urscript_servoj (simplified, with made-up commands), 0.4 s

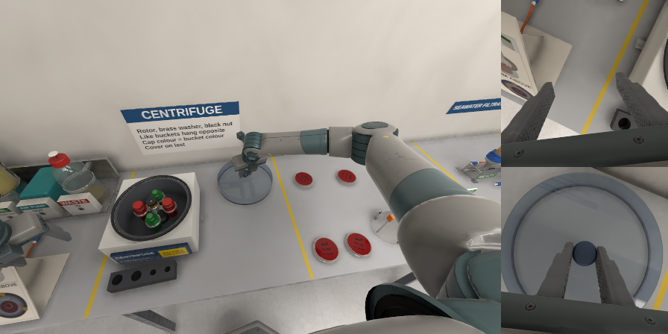R joints 70 34 -94 89 -127 63 61, 719 -191 67, 37 3 -93, 7 -100 0, 33. L joints 88 75 -104 129 59 -75 -96, 511 431 199, 31 14 -94, 40 -92 -1, 90. Torso joints 866. Base. Head -18 46. Camera 132 -24 743, 66 -22 -72, -31 -95 0
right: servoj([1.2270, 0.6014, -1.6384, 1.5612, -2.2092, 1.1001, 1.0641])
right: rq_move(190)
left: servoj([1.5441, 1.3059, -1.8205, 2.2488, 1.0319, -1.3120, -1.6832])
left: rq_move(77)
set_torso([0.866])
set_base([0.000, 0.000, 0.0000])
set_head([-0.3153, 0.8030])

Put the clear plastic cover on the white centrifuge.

right: servoj([1.2815, 0.6187, -1.6388, 1.6113, -2.1625, 1.1332, 1.0426])
right: rq_move(210)
left: servoj([1.5440, 1.3072, -1.8206, 2.2501, 1.0311, -1.3117, -1.6830])
